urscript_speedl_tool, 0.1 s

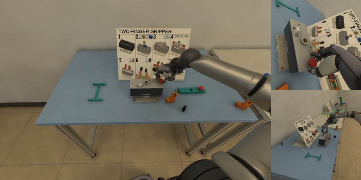R 131 425 438, 1 100 -1, -60 1 80, 17, tips 12 24 105, 21 54 106, 5 54 105, -9 36 47. Base. Head -20 49. Camera 539, 0 75 66, 100 0 0

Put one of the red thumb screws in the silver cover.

speedl(in_tool([0.000, 0.000, 0.000, 0.01, 0.01, 1.97]), a=5)
rq_move(246)
set_thumb([0.000, 0.000, 0.000])
set_index([0.000, 0.000, 0.000])
set_middle([0.000, 0.000, 0.000])
set_ring([0.000, 0.000, 0.000])
set_base([0.000, 0.000, 0.00])
set_head([0.00, 0.00])
